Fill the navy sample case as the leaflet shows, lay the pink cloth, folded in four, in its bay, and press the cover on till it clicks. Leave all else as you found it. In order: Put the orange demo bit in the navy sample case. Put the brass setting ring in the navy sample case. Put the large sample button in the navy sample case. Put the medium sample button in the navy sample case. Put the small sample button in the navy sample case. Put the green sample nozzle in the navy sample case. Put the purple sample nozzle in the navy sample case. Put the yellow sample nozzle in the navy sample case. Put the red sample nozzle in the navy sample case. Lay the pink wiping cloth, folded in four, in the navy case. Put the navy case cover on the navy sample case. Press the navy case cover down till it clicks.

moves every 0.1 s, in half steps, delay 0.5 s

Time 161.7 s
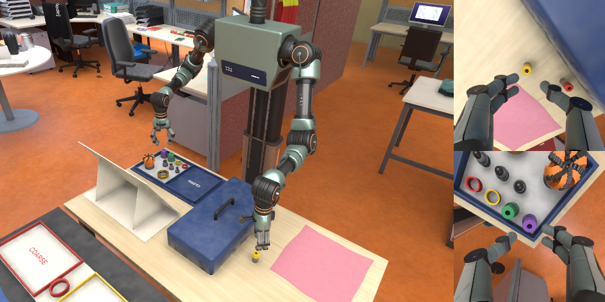C533 R429714599500600500400500499040t500471646i512528647m488528647e459639672 L538716439501600500486500599034t500526646i512475646m488475646e579654506

hold
hold
L502522501
L504546501
L504556501
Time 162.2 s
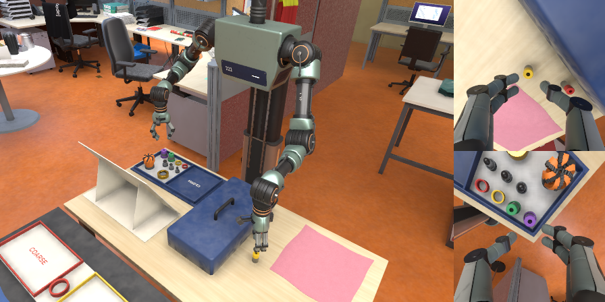C533 R429709599500600500400500499040t500471646i512528647m488528647e454634673 L537717438500600500486500599034t500526646i512475646m488475646e579653506

L503552499499500502500
L502542501
L501530503
L502514501
L502502501
hold
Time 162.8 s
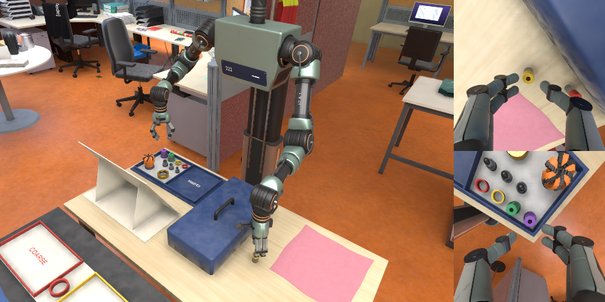C533 R429709599500600500400500499040t500471646i512528647m488528647e454634673 L538726438500600500486500599034t500526646i512475646m488475646e576653506

hold
hold
L504498501t500495500i500504500m500504500
hold
Lt500495500i500504500m500504500
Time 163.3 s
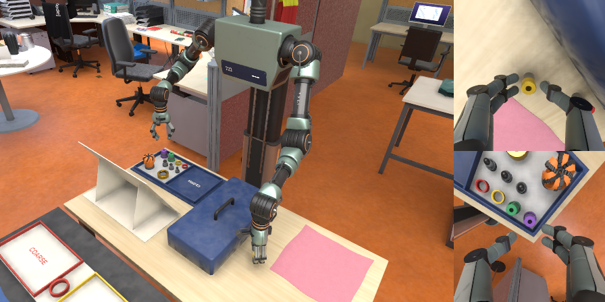C533 R429709599500600500400500499040t500471646i512528647m488528647e454634673 L538732438500600500486500599034t500526646i512475646m488475646e575653506

Lt500495500i500504500m500504500
Lt500495500i500504500m500504500
Lt500495500i500504500m500504500
Lt500499500i500504500m500504500
Li500501500m500504500
Li500499500m500505500
Lt500496499i500502500m500501500
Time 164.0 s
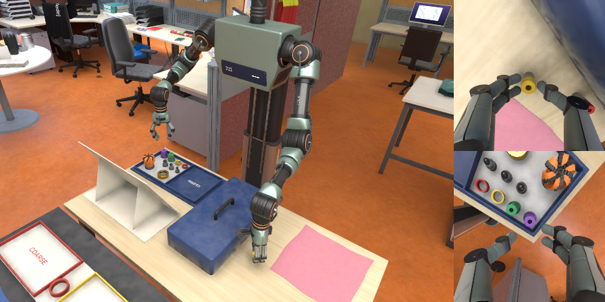C533 R429709599500600500400500499040t500471646i512528647m488528647e454634673 L538732438500600500486500599022t500520646i512480646m488480646e575653506

Lt500491497i500506499m500503499
Lt500490497i500506498m500503498
Lt500493497i500505498m500504498
Lt500493497i500506498m500505498
L502494501t500492497i500507498m500506498
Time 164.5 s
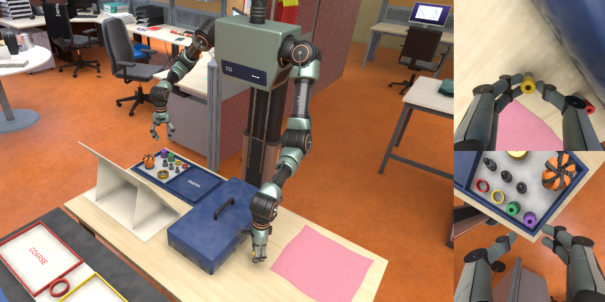C533 R429709599500600500400500499040t500471646i512528647m488528647e454634673 L538732438500600500486500599018t500518646i512482647m488484647e575653506

L502476501
L501456503
L489438507500502500500m500506498
L474424514t500491497i500508498m500507498
L454416522500504500500t500490496i500509497m500508497
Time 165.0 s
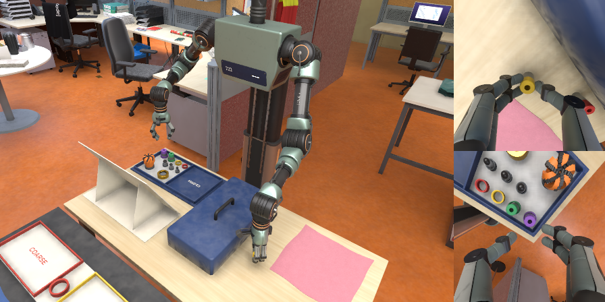C533 R429709599500600500400500499040t500471646i512528647m488528647e454634673 L538732438500600500486500599016t500516645i512483647m488484646e575653506

L439414527501508498500t500488496i500510497m500509497
L432412529501508498500t500488495i500510496
L435416528500508500500
L444428527500508500500i500511496
L450436522502506501500
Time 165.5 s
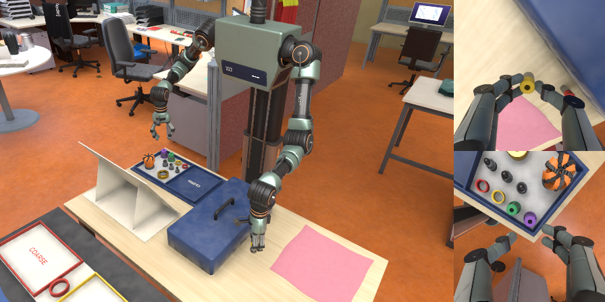C533 R430709599500600500400500499040t500471646i512528647m488528647e454634673 L533715441500600500488500599015t500516645i512483647m488484646e576654508

L462450518502504501500
L474462512500504500500
L487478508
hold
hold
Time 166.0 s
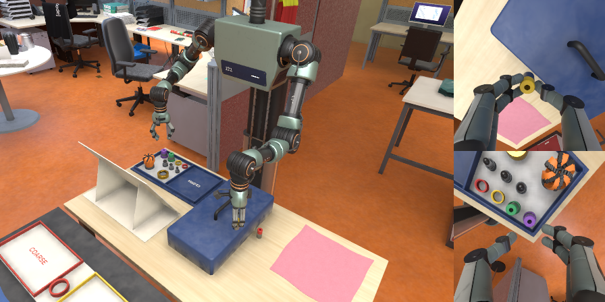C533 R429709599500600500400500499040t500471646i512528647m488528647e454634673 L516695448500600500495500600014t500515645i512483647m488485646e563653510

hold
hold
hold
L504498501
hold
hold
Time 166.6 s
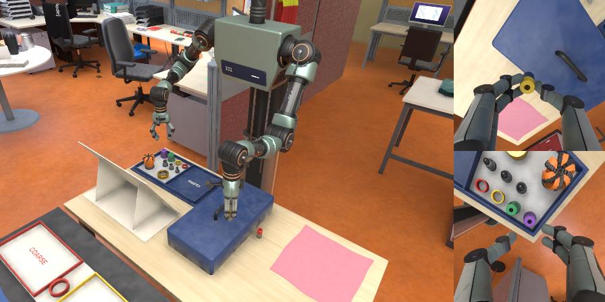C533 R429709599500600500400500499040t500471646i512528647m488528647e454634673 L512690449500600500497500600014t500515645i512483647m488485646e559653510

hold
B498498497
B492494489
B484487477
B475480464
B467474452
B460469442
B455465435
R501498503500500500500 B450462429
